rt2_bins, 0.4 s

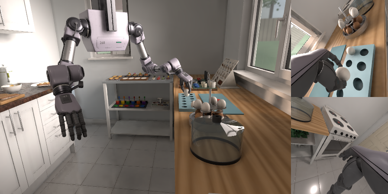R 592 -425 986, 0 0 -100, 100 0 0, 96, tips 15 -12 123, 26 105 124, 5 106 125, -16 106 122, -40 102 103. L 399 411 952, 2 17 -99, -100 -8 -4, 22, tips 14 -21 124, 23 -71 125, 5 -44 64, -12 -41 57, -27 -39 53. Base. Camera 1246 -578 1276, -78 57 -27, 60 80 -4

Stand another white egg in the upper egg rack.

0 128 128 128 128 128 128 0 128 128 128 128 128 128 128 128 128 128 128 128 128 128 128 191 87 145 129 124 96 236 128 128 128 128 128 128 128 127 127 128 128 128 128 127 127 128 128 128
